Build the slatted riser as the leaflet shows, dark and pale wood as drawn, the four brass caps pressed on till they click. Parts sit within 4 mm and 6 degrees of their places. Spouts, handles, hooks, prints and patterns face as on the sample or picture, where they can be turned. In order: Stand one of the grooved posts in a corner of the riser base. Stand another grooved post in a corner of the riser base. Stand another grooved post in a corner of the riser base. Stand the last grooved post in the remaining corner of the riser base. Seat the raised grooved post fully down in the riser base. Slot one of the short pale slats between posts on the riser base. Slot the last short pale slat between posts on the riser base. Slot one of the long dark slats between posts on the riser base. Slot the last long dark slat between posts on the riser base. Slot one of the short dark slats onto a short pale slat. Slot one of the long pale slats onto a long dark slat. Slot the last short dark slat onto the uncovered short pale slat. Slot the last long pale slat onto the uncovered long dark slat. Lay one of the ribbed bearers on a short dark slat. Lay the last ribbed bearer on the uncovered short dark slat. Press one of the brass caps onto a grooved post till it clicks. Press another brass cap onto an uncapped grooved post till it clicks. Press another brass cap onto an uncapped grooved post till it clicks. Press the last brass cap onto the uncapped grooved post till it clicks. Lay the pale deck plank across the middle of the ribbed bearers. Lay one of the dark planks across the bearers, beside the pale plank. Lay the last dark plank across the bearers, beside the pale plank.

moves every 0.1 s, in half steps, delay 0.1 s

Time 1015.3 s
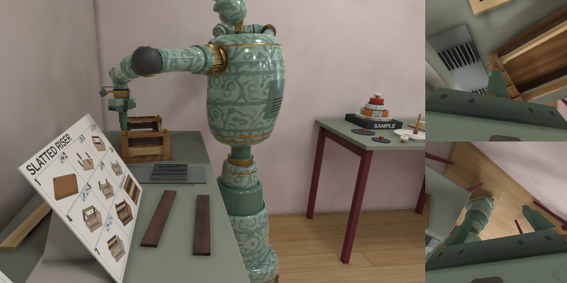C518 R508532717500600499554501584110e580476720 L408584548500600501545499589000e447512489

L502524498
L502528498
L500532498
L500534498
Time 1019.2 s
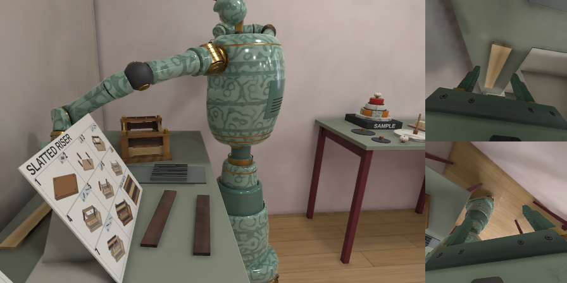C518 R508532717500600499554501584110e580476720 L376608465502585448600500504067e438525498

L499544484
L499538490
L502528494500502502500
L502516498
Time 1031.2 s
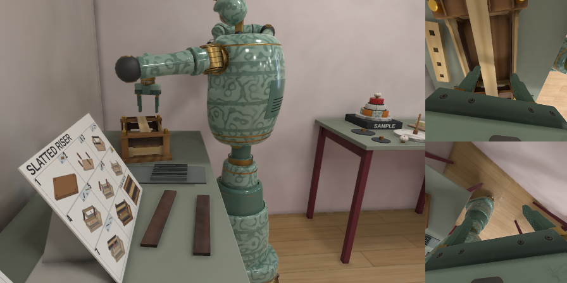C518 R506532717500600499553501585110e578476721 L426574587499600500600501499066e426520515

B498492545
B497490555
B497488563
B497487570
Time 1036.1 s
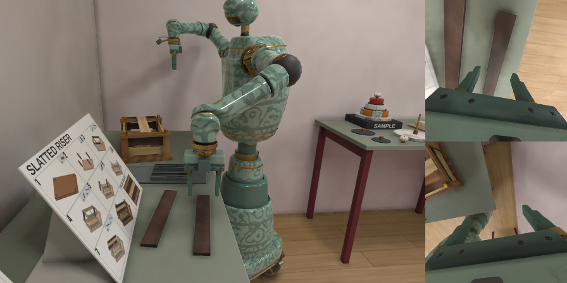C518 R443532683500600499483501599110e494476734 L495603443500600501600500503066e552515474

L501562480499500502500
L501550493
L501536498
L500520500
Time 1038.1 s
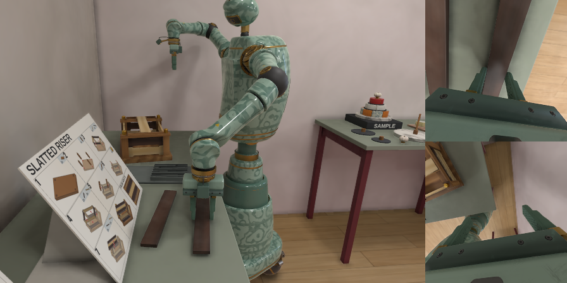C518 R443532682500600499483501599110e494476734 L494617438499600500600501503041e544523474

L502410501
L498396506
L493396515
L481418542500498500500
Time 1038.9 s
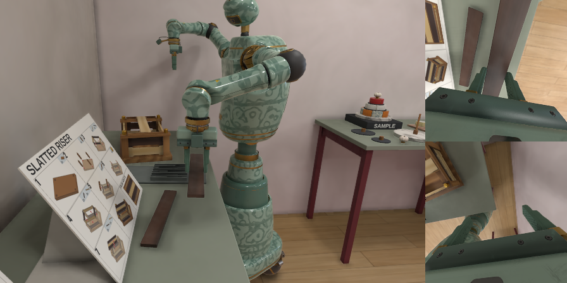C518 R443532683500600499483501599110e494476734 L488587454499600500600501506041e555510474

L455492605
L456490604501496498500
L456490604501494498500
L456490601502494501500e454518496
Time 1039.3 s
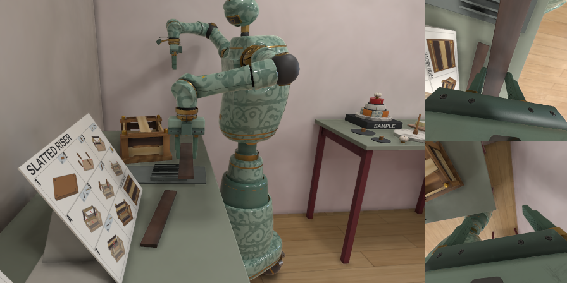C518 R443532683500600499483501599110e494476734 L478585476500600500600500510041e551513473

L456490601502494501500
L457488600
L459492601501496498500
L458490602502494501500
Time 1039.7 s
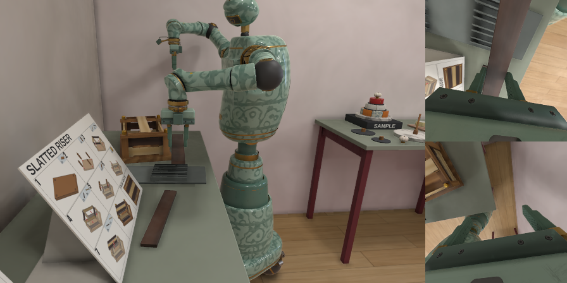C518 R443532682500600499483501599110e494476734 L469582498499600500599501513041e540517474

L456490601502494501500
L458490602502494501500
L457490600500494500500
L458490602500494500500e408506536
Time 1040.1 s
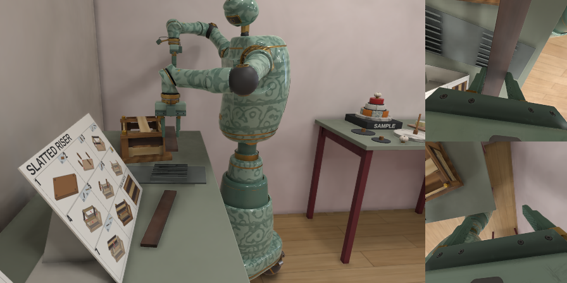C518 R443532682500600499483501599110e494476734 L460580520499600500598501518041e523522477

L456490601502494501500
L456488601502496501500
L457490600502496501500
L458490602502494501500
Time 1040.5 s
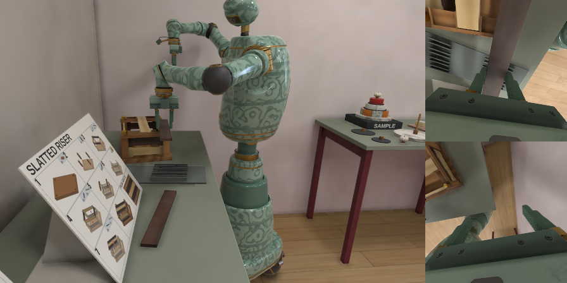C518 R443532683500600499483501599110e494476734 L450578541499600500598501521041e503523486

L459490601500494500500
L457488600500494500500
L457488600502496501500
L456490601502496501500
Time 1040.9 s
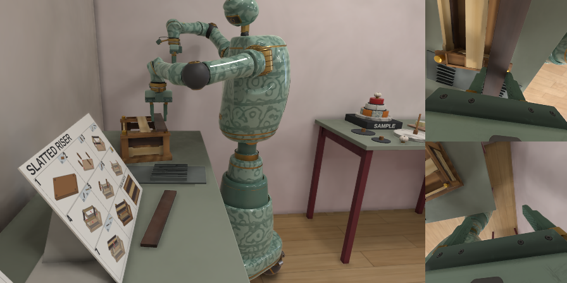C518 R443532683500600499483501599110e494476734 L441576563500600499597500526041e485522501

L459490598502494501500
L461494592
L464498582502496501500
L474508557
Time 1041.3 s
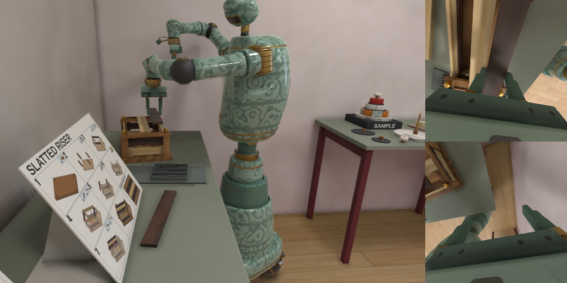C518 R443532683500600499483501599110e494476734 L433575584500600500596500529041e473521520

L485518534502498501500
L494516513
L500508503
hold
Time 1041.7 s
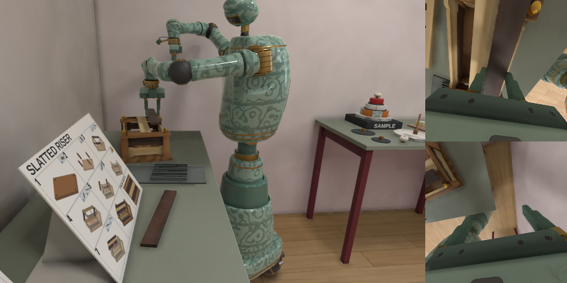C518 R443532683500600499483501599110e494476734 L430578591499600500595500530041e470522529

L501502498
hold
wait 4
L501496498
hold
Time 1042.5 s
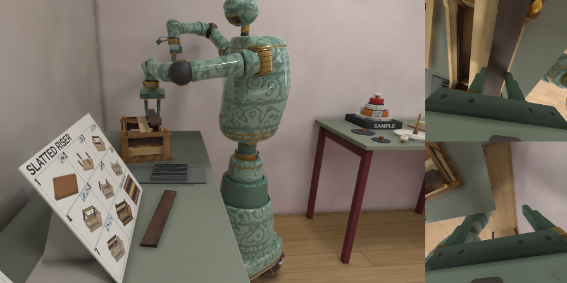C518 R443532683500600499483501599110e494476734 L430578590499600500595500530041e470523529

hold
hold
L503508500
L506520499498500499500
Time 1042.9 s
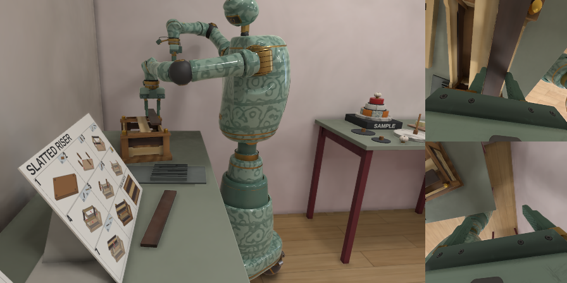C518 R443532683500600499483501599110e494476734 L430578590499600500595500530041e470523529

L506528499
L504530501
L502526501
L500518500
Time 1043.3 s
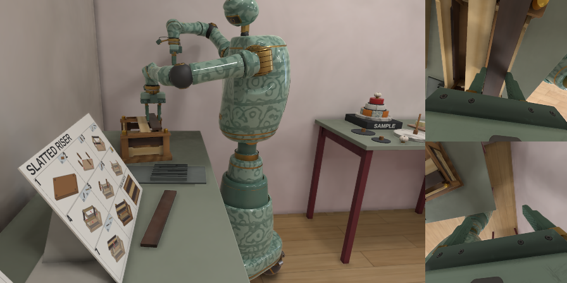C518 R443532683500600499483501599110e494476734 L431584590500600500595500530041e471526530

L501510498
L501504498
hold
hold
hold
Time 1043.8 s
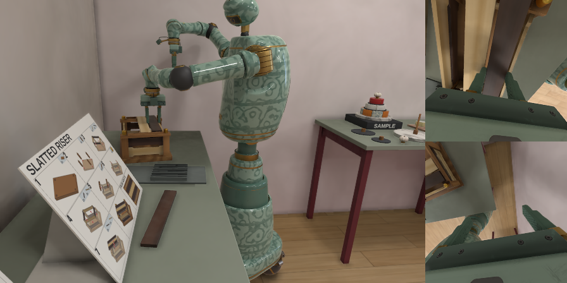C518 R443532683500600499483501599110e494476734 L430586590500600500595500530041e471528530

L502500501500500500515
hold
hold
hold
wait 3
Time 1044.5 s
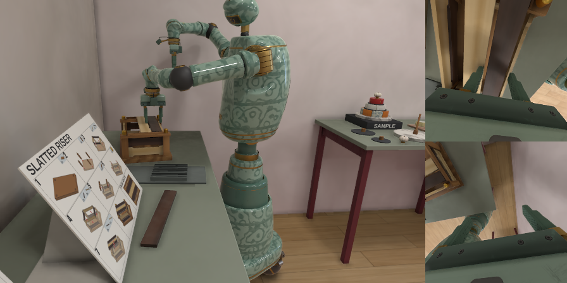C518 R443532683500600499483501599110e494476734 L431587590500600500595500530056e471528530

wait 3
L500484500
L502466494
L507452469500502500500
L514450442500504500500
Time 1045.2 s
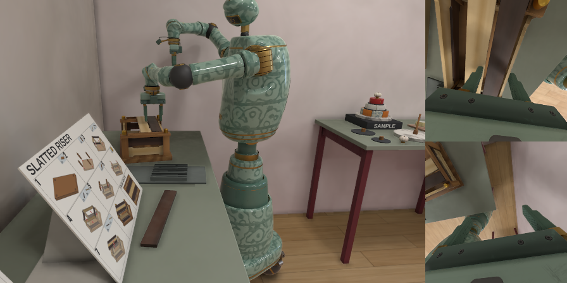C518 R443532683500600499483501599110e494476734 L431583590500600500595500530056e471526529

L523472415500506500500
L527500401500508500500e542510413
L529514395500508500500e552520414
L530518390498508499500e560518417
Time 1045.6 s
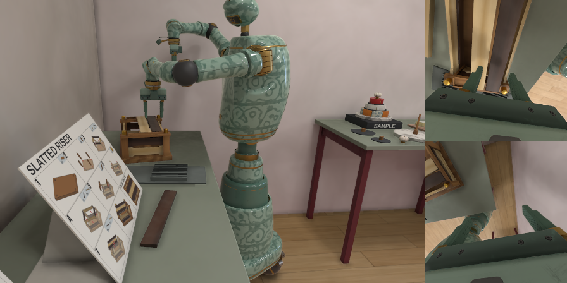C518 R443532683500600499483501599110e494476734 L435577574499600500597501526056e477523514

L527516391498508499500
L529518392498508499500
L528516393500508500500
L529516392500508500500
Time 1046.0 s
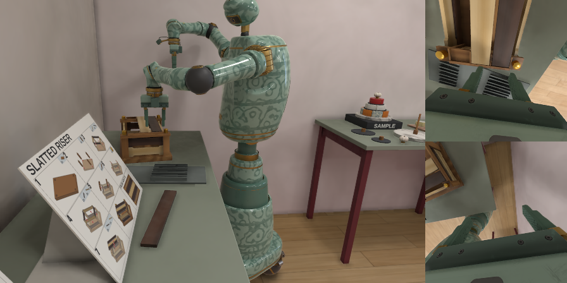C518 R443532683500600499483501599110e494476734 L440581550499600500598501520056e490526497

L529516392498508499500
L529516392498508499512
L528516393498508499500
L528516393498508499500
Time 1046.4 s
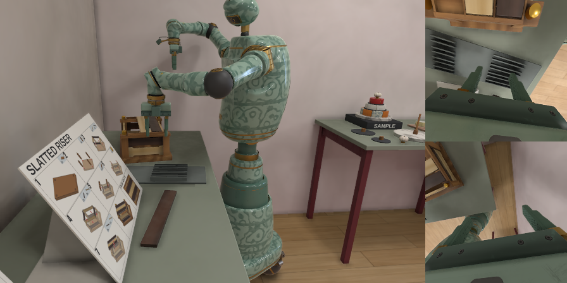C518 R443532683500600499483501599110e494476734 L446585527500600500599500514069e506527485

L526516395500508500500
L528516393500508500500
L529516392500508500500
L529516392498508499500
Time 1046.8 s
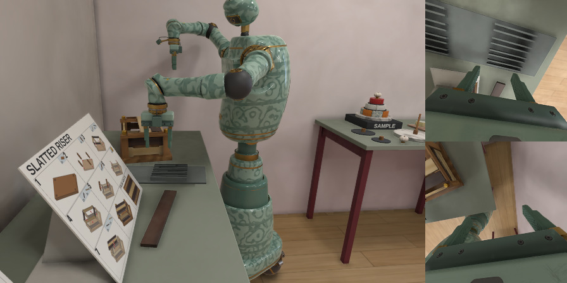C518 R443532683500600499483501599110e494476734 L452589504500600500600500508068e520526479

L526514392497508500500
L526516395499508502500
L528516393500508500500
L528516393500508500500
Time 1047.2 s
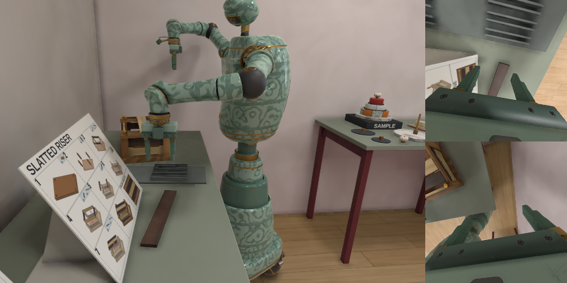C518 R443532683500600499483501599110e494476734 L458592481500600500600500502068e529524476

L527514401500506500500
L524514411497506500500
L517514431497506500500
L511512455
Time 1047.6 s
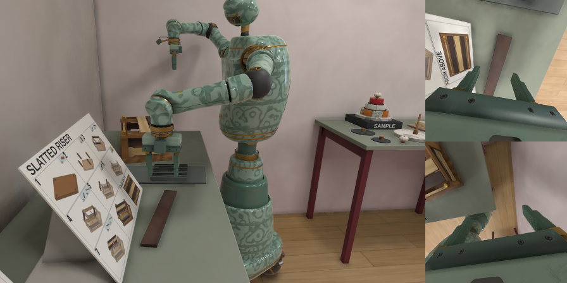C518 R443532682500600499483501599110e494476734 L463596460500600500600500497068e533524475

L505508478
L501504493
L500502500
hold
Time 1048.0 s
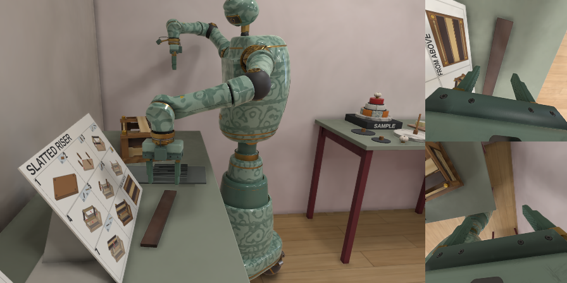C518 R443532682500600499483501599110e494476734 L465598453500600500600500496068e532525475

hold
hold
L499508492
L500522482502500501500
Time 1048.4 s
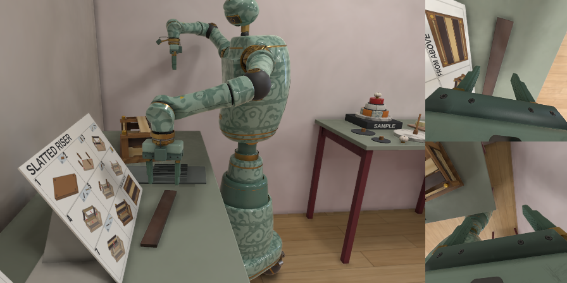C518 R443532683500600499483501599110e494476734 L465598453500600500600500496068e532525476

L498540467
L496556458
L497564466
L498562480
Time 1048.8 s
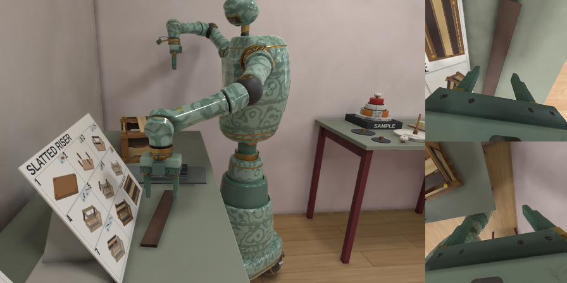C518 R443532682500600499483501599110e494476734 L464608446499600501600501496068e527530478

L499550492
L500536497
L500520500
L502510501
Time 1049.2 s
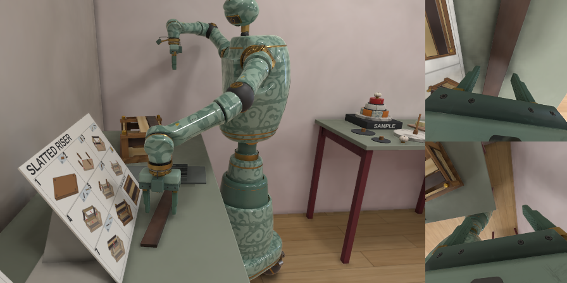C518 R443532683500600499483501599110e494476734 L464618444499600501600501496068e521536481

hold
hold
L500498500
L500498500500500500460
L500498500500500500460
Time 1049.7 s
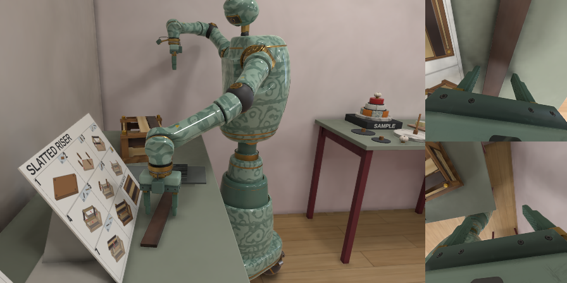C518 R443532683500600499483501599110e494476734 L464619444499600500600501496068e521537482

L500500500500500500460
L500500500500500500490
L500500500500500500490
L500500500500500500490
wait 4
L502484501
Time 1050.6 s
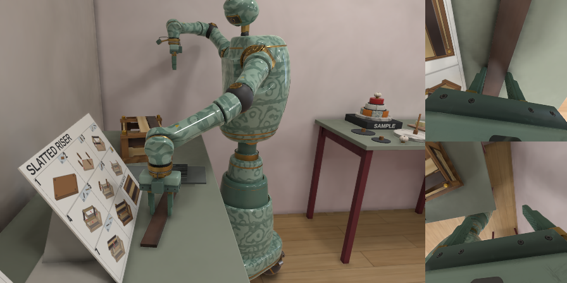C518 R443532683500600499483501599110e494476734 L464619444499600501600501496041e520537482

L502462501
L500430500
L500404500e529450477
L499392504e528446479
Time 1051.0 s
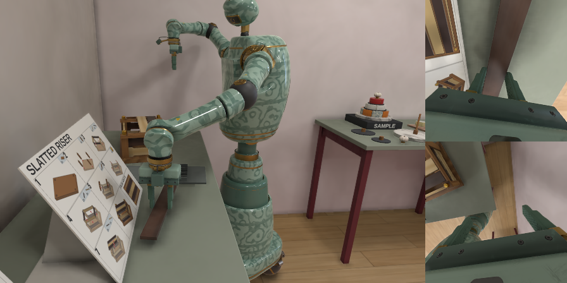C518 R443532682500600499483501599110e494476734 L463611444499600500600501496041e524533479

L496392515
L482412544501498498500
L469442576501494498500
L460468596500492500500
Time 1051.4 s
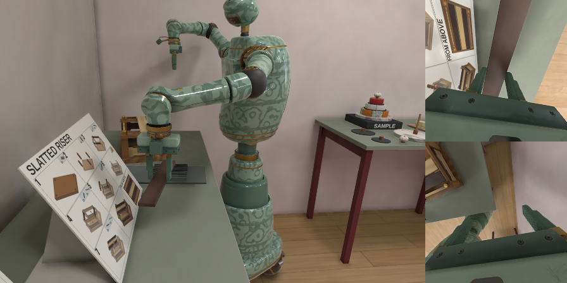C518 R443532682500600499483501599110e494476734 L462589449499600500600501496041e529523476

L456484604502492501500
L457492607502492501500
L455492608503492500500
L455492608503494500500
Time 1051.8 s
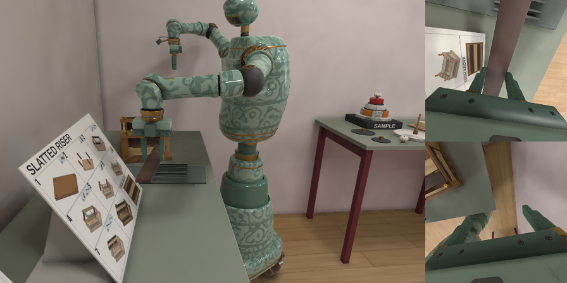C518 R443532682500600499483501599110e494476734 L453585470499600500600501502041e526523476

L455492608500494500500
L457492607500492500500
L458492605502492501500e441500524
L456492604502492501500
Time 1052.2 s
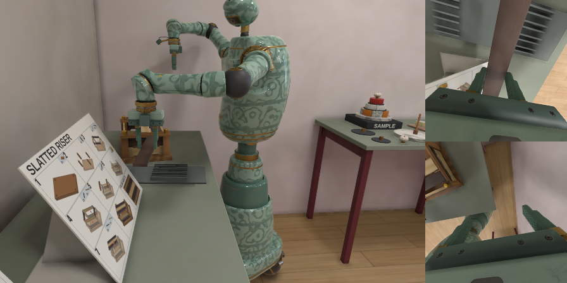C518 R443532683500600499483501599110e494476734 L444583493500600500600500508041e516525480

L457490607500492500500
L458492605500494500500
L455490605502494501500
L457492607502492501500
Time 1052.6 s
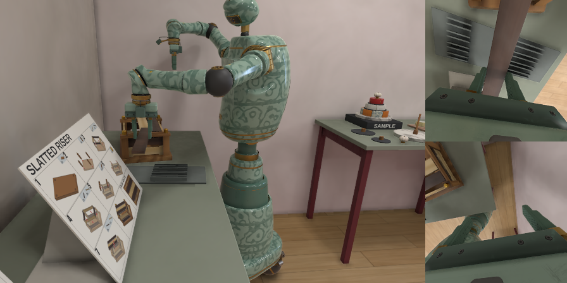C518 R443532683500600499483501599110e494476734 L434581515499600500599501514041e502525487

L458490605502492501500
L458490605502492501500
L456490604500492500500
L457492607500494500500
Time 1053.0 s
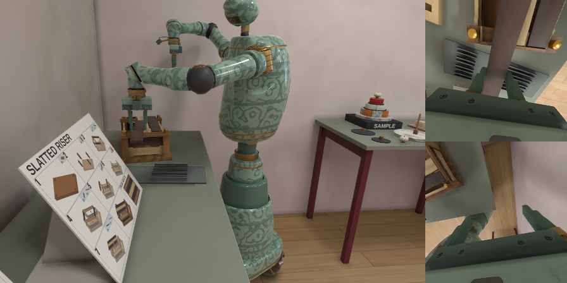C518 R443532683500600499483501599110e494476734 L425580538499600501598501519041e488525499

L458492605502494501500
L458492605502492501500
L458490602502492501500
L459490598500494503500
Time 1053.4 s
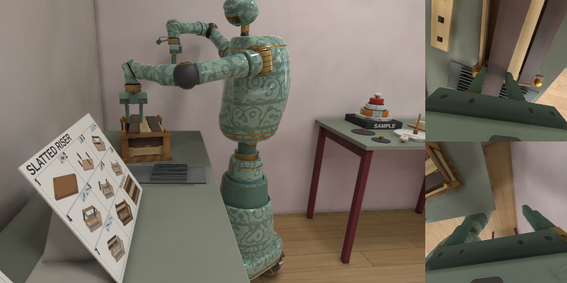C518 R443532683500600499483501599110e494476734 L416578561500600501597500525041e475524518

L462494591499494502500
L470498571500494500500
L479500548
L489502522
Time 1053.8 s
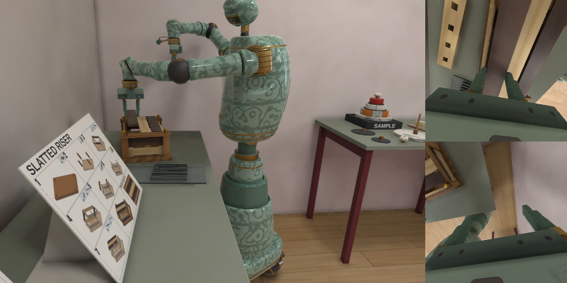C518 R443532683500600499483501599110e494476734 L408577580500600500596500530041e468522538

L496502507
L500502500
hold
hold
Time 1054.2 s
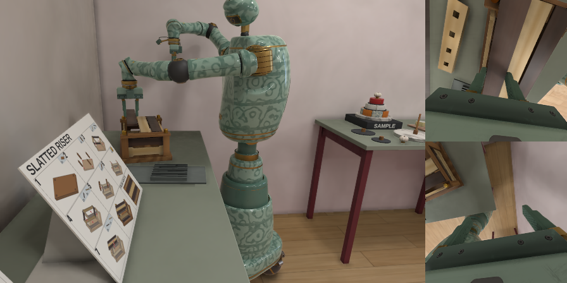C518 R443532682500600499483501599110e494476734 L407578583500600501595500530041e468522543

hold
L506508499
L509518502
L507526501
L503530500
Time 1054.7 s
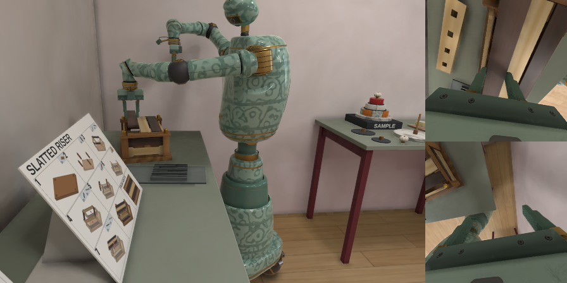C518 R443532683500600499483501599110e494476734 L407580583500600501595500530041e468524542

L501526498
L500516500
L500508500
L502504501
